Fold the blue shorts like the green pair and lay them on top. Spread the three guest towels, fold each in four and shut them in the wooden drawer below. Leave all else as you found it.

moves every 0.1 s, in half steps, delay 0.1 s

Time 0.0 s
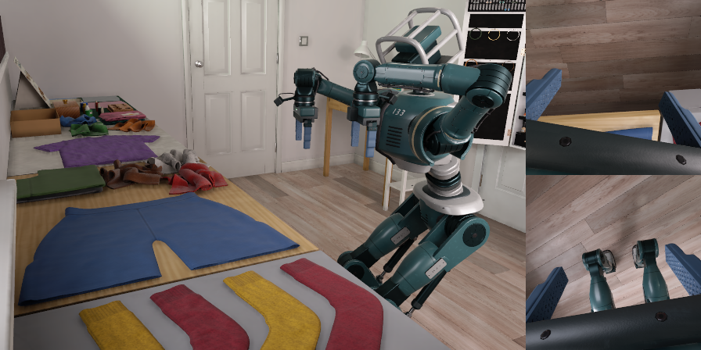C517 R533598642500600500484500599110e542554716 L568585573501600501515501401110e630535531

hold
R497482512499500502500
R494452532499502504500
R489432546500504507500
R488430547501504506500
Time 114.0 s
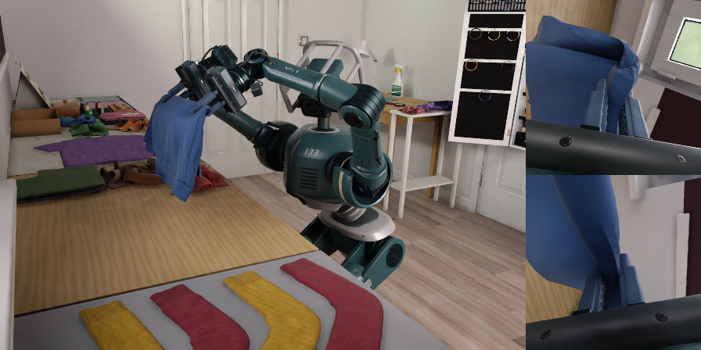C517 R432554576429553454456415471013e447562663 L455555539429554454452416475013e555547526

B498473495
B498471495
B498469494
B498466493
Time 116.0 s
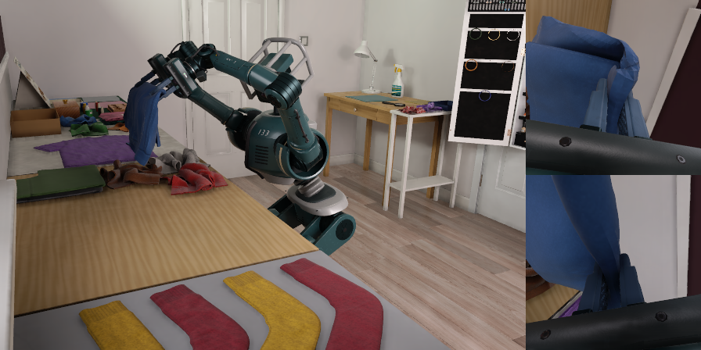C517 R394554654425553461453415475013e418562739 L414555614425554461450416480012e512547591

B499482497
B499485497
B499488498
B499491498
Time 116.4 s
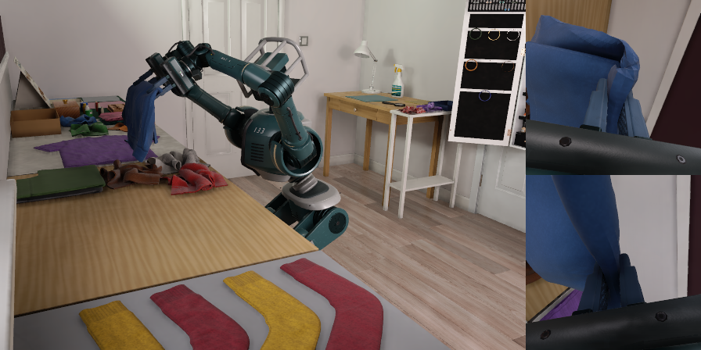C517 R390554663424553462453415476013e415562748 L410555624425554462450416480012e508547599

B500494499
hold
B503495500
B507489500
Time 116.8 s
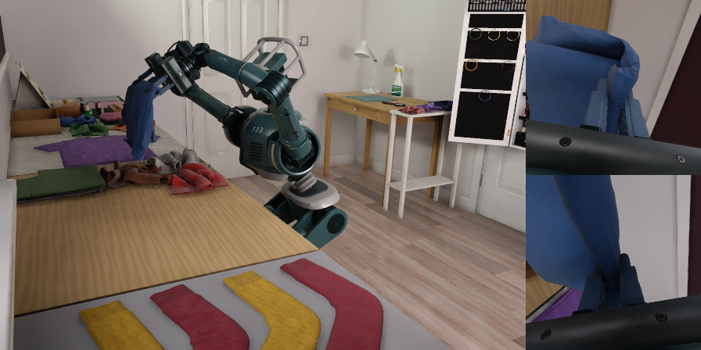C517 R389554666424553462452415476013e414562751 L408555627425554462450416481012e506547602

B511481500
B515474500
B517470500
B517469500
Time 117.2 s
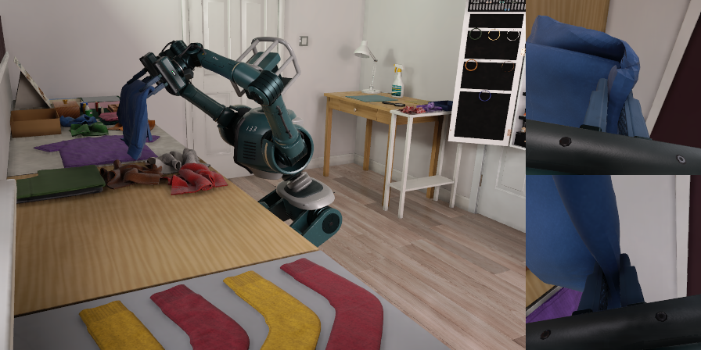C517 R382554670424553463453415476013e406562755 L401554631425554462450416480012e499547607

B517469500
B516472500
B513476500
B510483500
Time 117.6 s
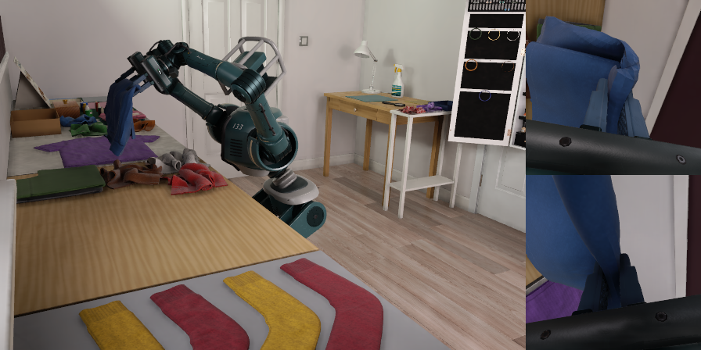C517 R369554679424553462452415476013e394562764 L388555640425554462450416481012e486547615

B505491500
hold
hold
hold
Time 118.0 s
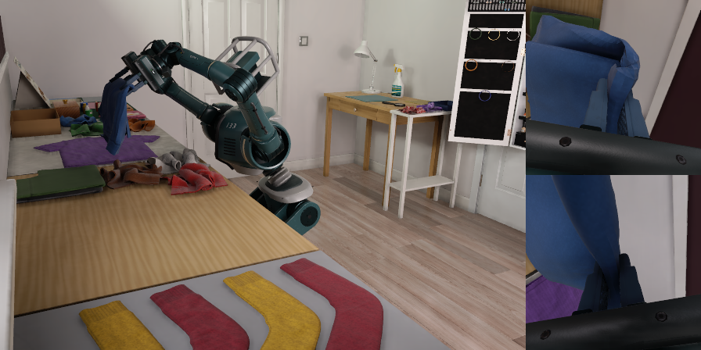C517 R364554683424553462452415476013e389562768 L383555643425554462450416481012e481547619

hold
hold
hold
hold
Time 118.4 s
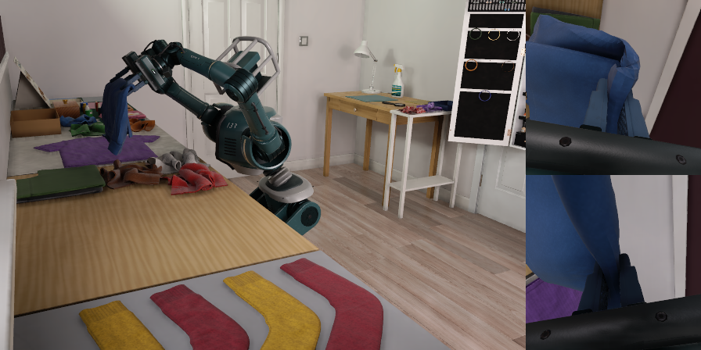C517 R365554682424553462452415476013e389562767 L384555643425554462450416481012e482547618

hold
hold
hold
hold
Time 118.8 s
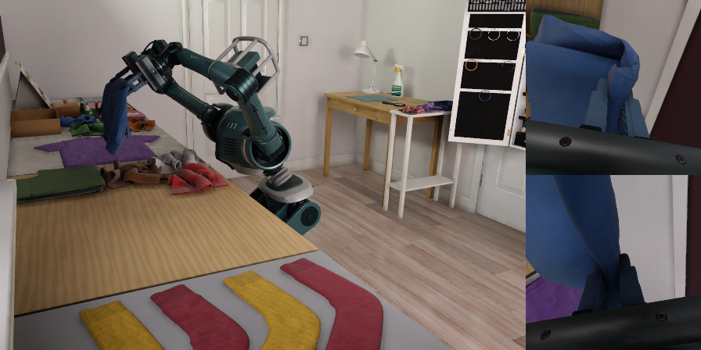C517 R364554682424553462452415476013e389562767 L384555643425554462450416481012e482547619

hold
hold
hold
hold
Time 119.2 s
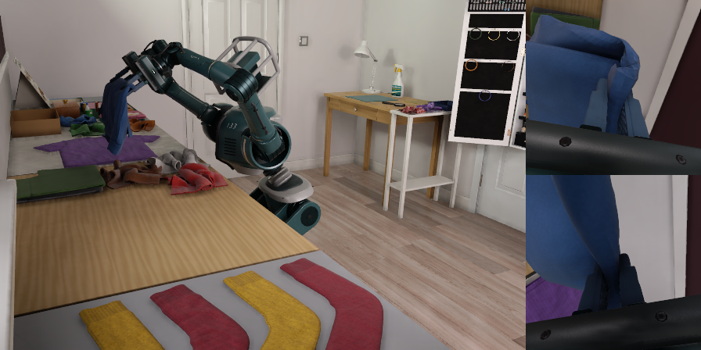C517 R364554682424553462452415476013e389562767 L384555643425554462450416481012e482547619

hold
hold
hold
hold
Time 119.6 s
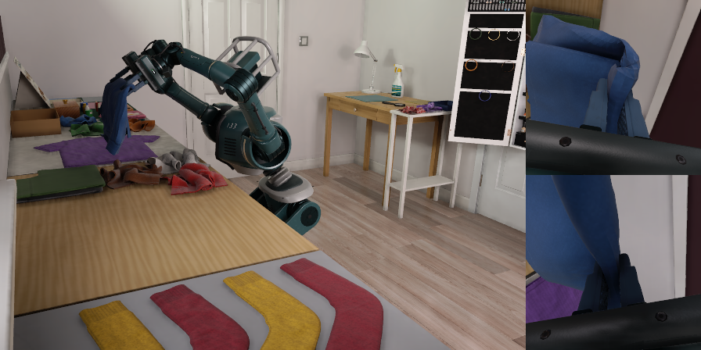C517 R364554682424553462452415476013e389562767 L384555643425554462450416481012e482547619

hold
hold
hold
hold
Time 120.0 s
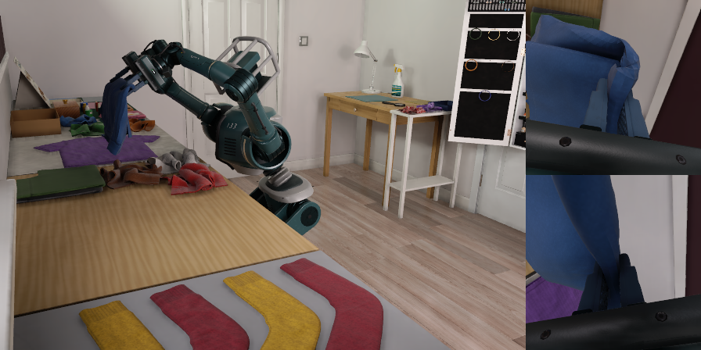C517 R364554682424553462452415476013e389562767 L384555643425554462450416481012e482547619

hold
R481500490498500503500 L482500491498500503500
R462500482497500505500 L463500480497500505500
R453504476497500505500 L454502475497500505500
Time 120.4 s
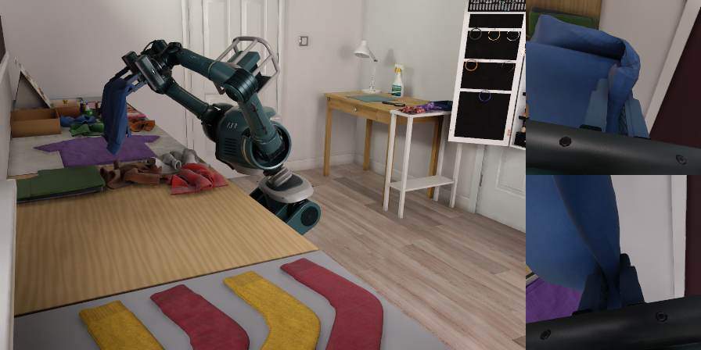C517 R363554682424552462453415476013e389562767 L382554642424553462451415481012e481547619

R455500478497500505500 L456500476497500505500
R457500479497500505500 L459500478496500507500
R457500479497500508500 L459502478496500507500
R458502480497500508500 L461500479497500508500e483506503
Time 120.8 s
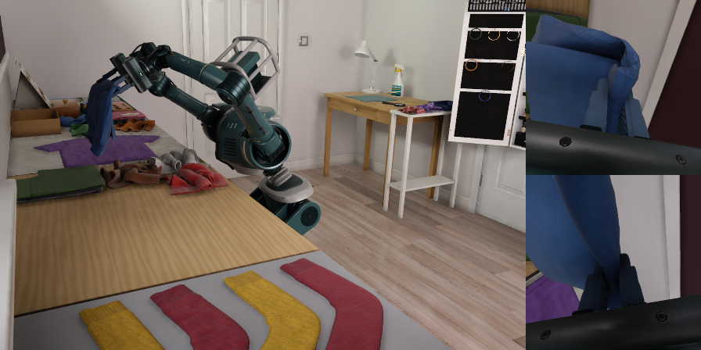C517 R353555676422549461456413478013e387565764 L372555637423549460453413483012e475549619

R458502480497500505500 L460502476498500506500e484504506
R460502481497500505500 L461502479497500505500
R462502482496500507500 L463502480496500507500
R462502482496500507500 L464502479496500507500
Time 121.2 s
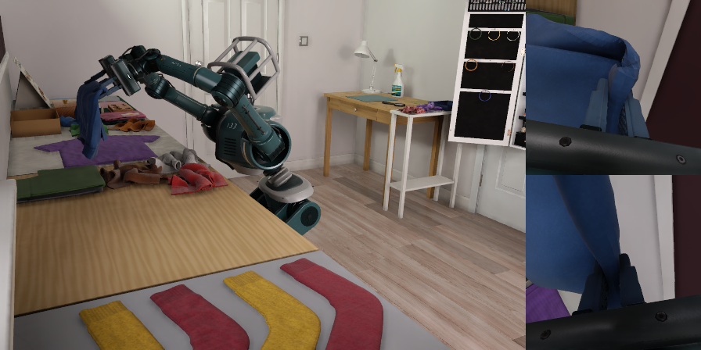C517 R344555671421545460460411479013e386567760 L364555632421546460457411484012e471551620

R462502482497500505500 L465502480496500507500
R463502483497500505500 L467502481497500505500
R465504484497500508500 L467502481497500505500
R467502485497502508500e500502488 L467502481496500507500
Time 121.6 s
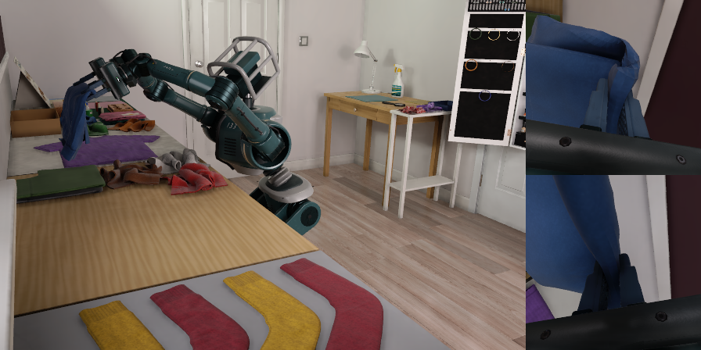C517 R335556667419541458463409481013e385569757 L356556628419541458461409486012e466554620

R466502487497502505500 L468502484497500508500
R468502486497500505500 L471502483498500506500
R468504486497500505500 L471502483497500505500
R468504486497500505500 L472504484497500505500
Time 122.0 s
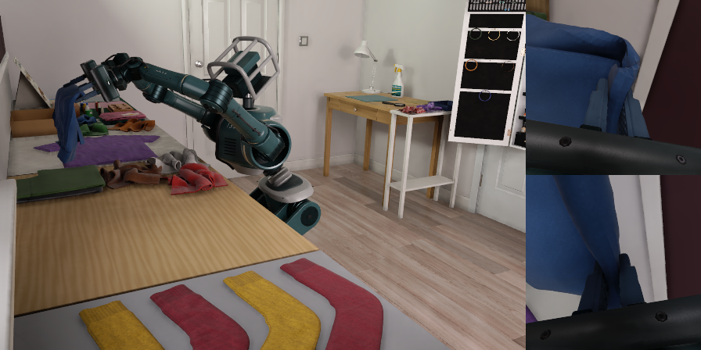C517 R328557663417537458467407483013e385570753 L348557624417537458465407488012e462556621

R470504487497500505500 L472504484497500505500
R470504487497500505500 L472504484497500505500e485508509
R470504487497502505500 L472506484497500505500e485506509
R470504487497502505500 L472504484498500506500
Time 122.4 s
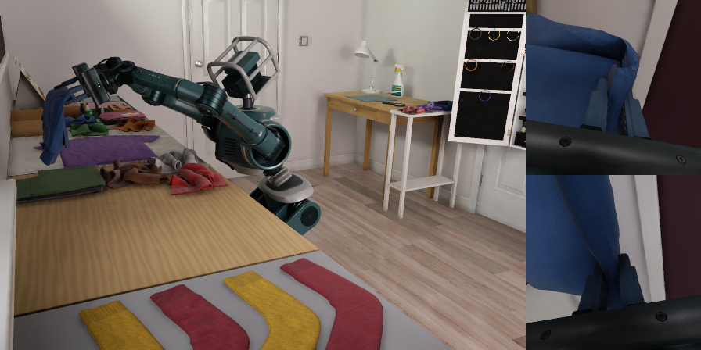C517 R322558660416534457470406485013e385573750 L342558621416534457467406490012e458559623

R472506489498500506500 L473504482498500506500
R472506489498500506500 L474506485497500505500
R472506489497502505500 L474506485497500505500
R472506489497502505500 L475506483497500505500
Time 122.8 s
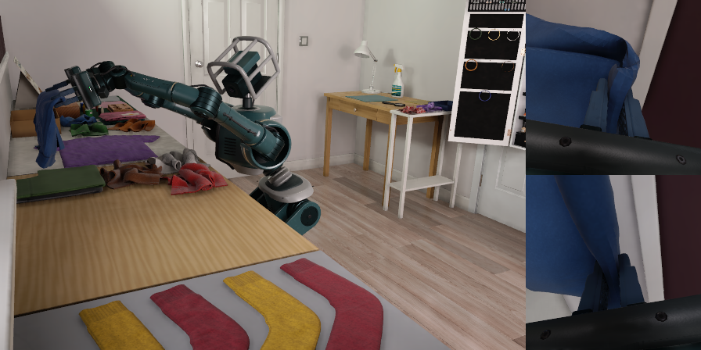C517 R315560657415530456473405486013e385574745 L335560617415530457471405491012e453562625

R473506490497500505500 L477506485497500505500
R473508490497500505500 L477506485497500505500
R473508490497500505500 L476506486498498506500
R475508491498502506500 L476508486498498506500
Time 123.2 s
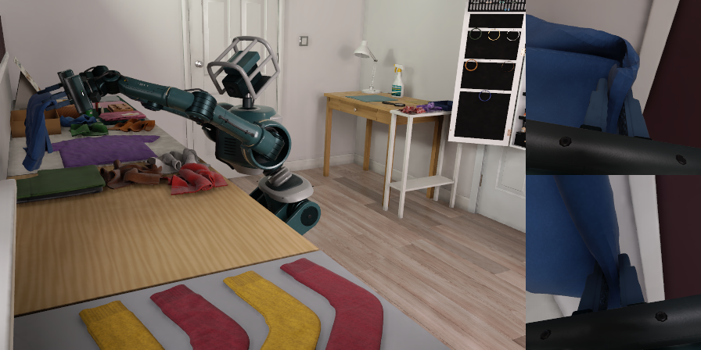C517 R310561653414526456476404488013e386577741 L330561614414527456474404493012e449565627

R475506491497502505500 L477508487497500505500
R475508491497500505500 L478508486497500505500
R477508492497500505500 L480508487497500505500
R477508492497500505500 L479508488497500505500
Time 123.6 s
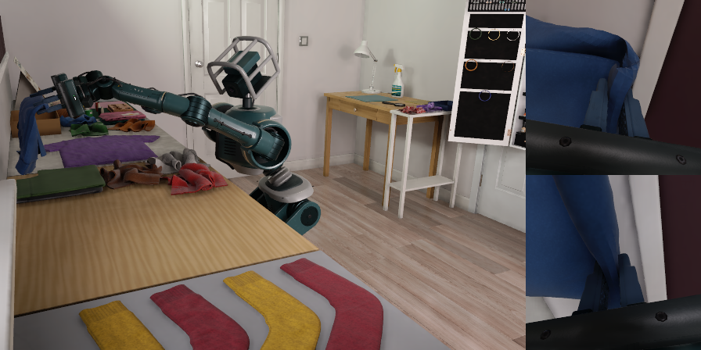C517 R304563651413523455480403490013e387579736 L324563611414523455477403494012e445569629

R478508490498502506500 L480506487498500506500
R479510491498502506500 L480508487498500506500
R481510492497500505500 L482508488498500506500
R480508494497500505500 L482510491497500505500
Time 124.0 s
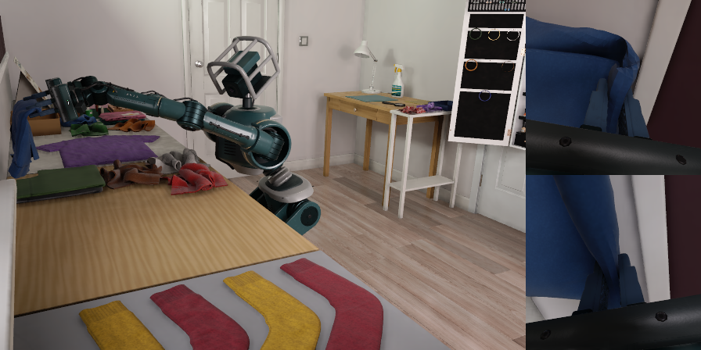C517 R299566648413519455483402491013e389581730 L320566609413519455480402496012e441573633

R481508492497500505500 L483510489497500505500
R482510491 L483510489497500505500
R484510495498502503500e536506449 L485508490498500506500
R491506499e522506474 L492504494
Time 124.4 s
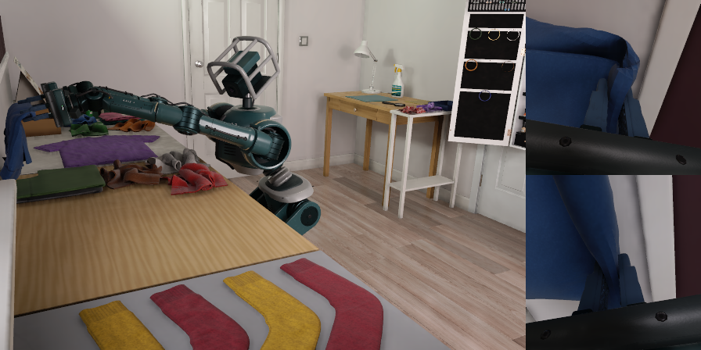C517 R295568646412516454486401493013e393583723 L316568607412516455483401498012e437578636

Re507504493
R499498502499500502500e503502499 L501498498499498502500
Re503500499
hold
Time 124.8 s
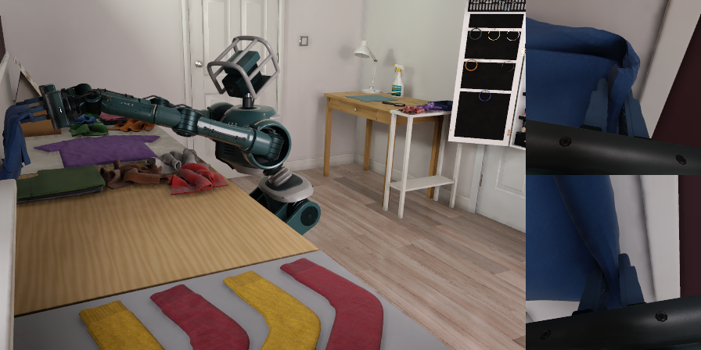C517 R294569646412514455487401494013e396584719 L315569607412514455485401498012e436579638

L501496498
hold
hold
hold
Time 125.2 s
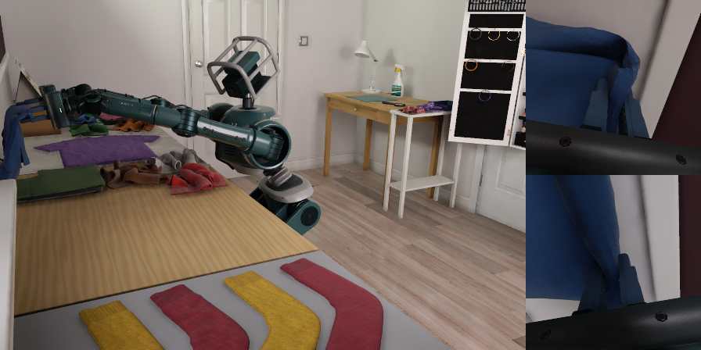C517 R294569646412514455487401494013e396584719 L314569607412514454485401498012e436580638

hold
hold
Re492502509
hold
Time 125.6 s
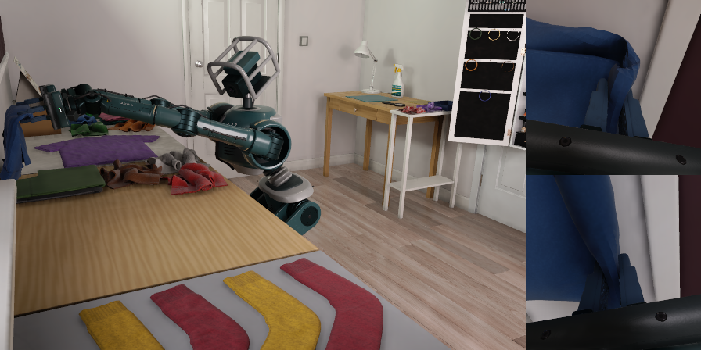C517 R294569646412514455487401494013e396584719 L314569607412514454485401498012e436580638

hold
hold
hold
hold
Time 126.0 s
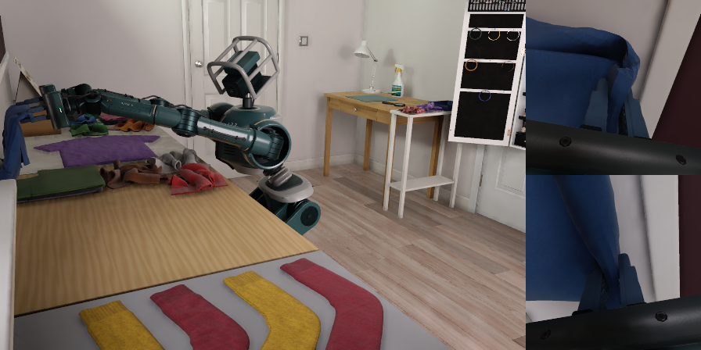C517 R294569646412514455487401494013e395584720 L314569607412514454485401498012e436579638

hold
hold
hold
R503510502502500497500 L506512499502500497500
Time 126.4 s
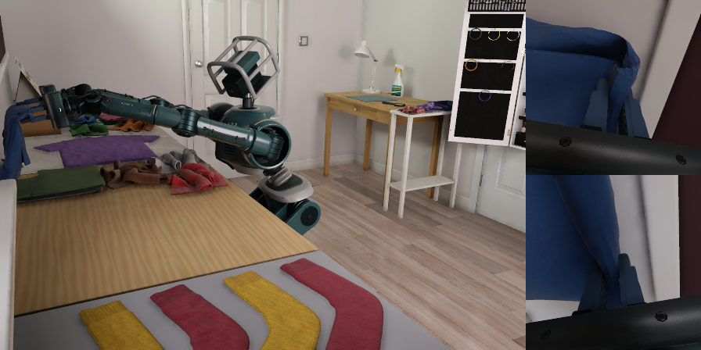C517 R294569646412514455487401494013e395584720 L314569607412514454485401498012e436580638

R507522504503500495500 L507524500504500493500
R508528506504500493500 L509528501504500493500
R510526507504500491500 L511528502503500492500
R512526508504500491500 L515526503504500491500
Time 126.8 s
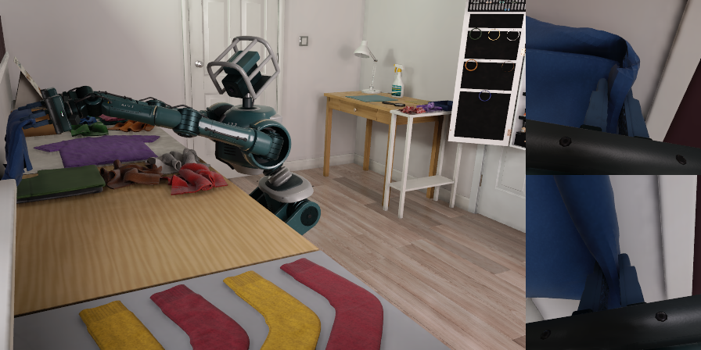C517 R296574647413519455483402491013e390587726 L316575607413519455480402496012e437579635

R513526509505502489500 L517524504507500490500
R517524511507502490500 L518524505507500490500
R519524510507500490500 L522522507505500489500
R516526513505500489500 L521522509505500489500
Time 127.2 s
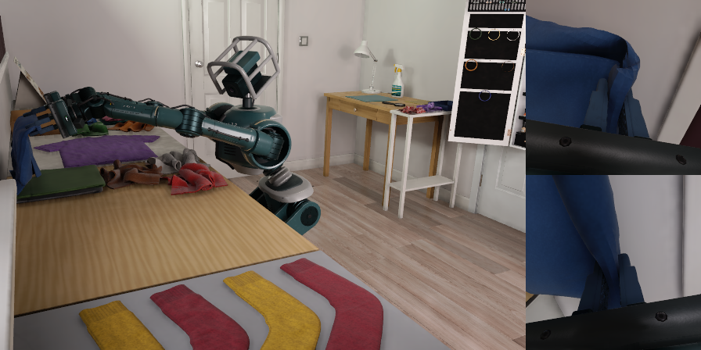C517 R299580648414528456476404487013e387588730 L319580609414528456473404492012e440578630

R518526512505500489500 L522524507505500489500
R518524512505500489500 L520524506507500490500
R518524512505502489500 L520522506506498492500
R518524512504502491500e491500521 L520522506504498491500
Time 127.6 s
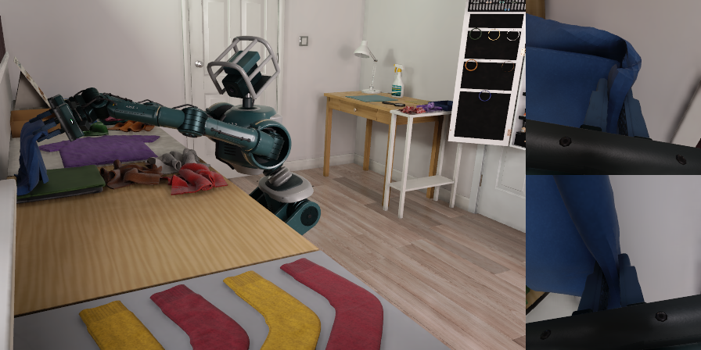C517 R303585650417536457468407484013e384590735 L323585611417536458466407488012e442577626

R518526512506500492500 L522524507504500491500
R518524512506500492500 L522522507504500491500
R518524512504500491500 L523522505506498492500
R518524512504502491500 L522522507506500492500e512492489
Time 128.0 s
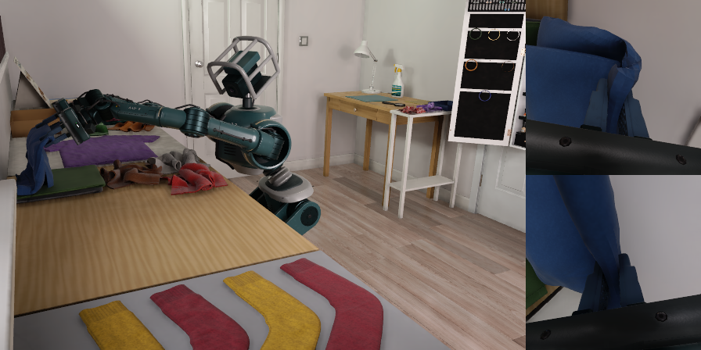C517 R307590652419542458463409480013e382591739 L327591613419542459460410486012e445577623

R518526512504502491500 L522522507504500491500e511490491
R520526513506500492500 L522522507504498491500
R520524513506500492500 L522524507504498491500
R518524512504502491500 L522524507504500493500
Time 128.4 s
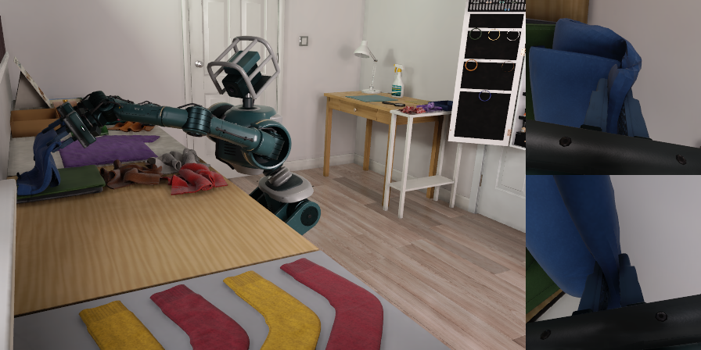C517 R311595654422548460457412478013e381593742 L331596615422548460454413483012e447575621

R518524512504502491500 L523522505504500493500
R520526513506500492500 L522522507504500491500
R520526513504500493500 L522522507504498491500
R520524513504500493500 L522522507504498491500
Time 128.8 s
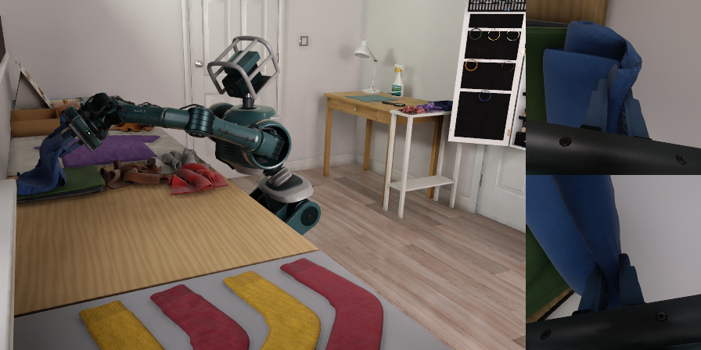C517 R315600656425554461452416475013e380595745 L335600617425554462450416481012e449575618

R520524513506500492500 L523522508503500492500
R520524513504502491500 L523522508504500493500
R520524513504502491500 L523522505506498492500
R520526513506500492500 L522522507504498491500
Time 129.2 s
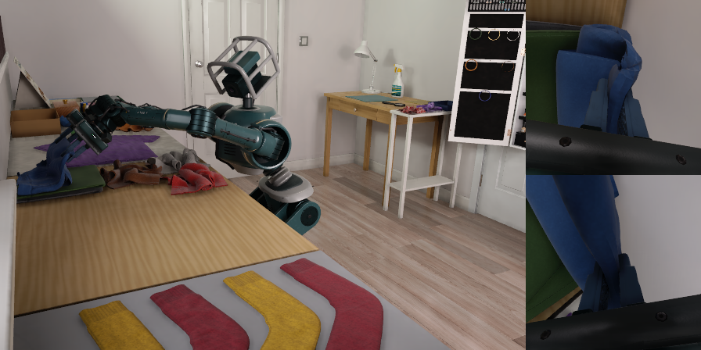C517 R319605659428559463448419474013e379596748 L339605619427558463446419478012e451575616

R520526513506500492500 L523522508504500491500
R520524513504502493500 L523524508504500491500
R521522512504502493500 L522522507503498492500
R520524513504500491500 L523522508503498492500e508496496
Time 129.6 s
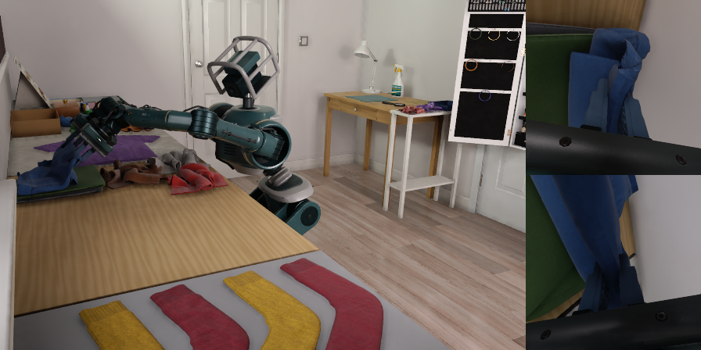C517 R324609661431563465444422471013e378598750 L344610621431564465441423476012e452576614

R520526513504500491500 L523522508506500492500e509496494
R523526513506500492500 L523522508506500492500e507498493
R521524512506500492500 L523522508504500491500
R522524514507502490500 L523522508504500491500
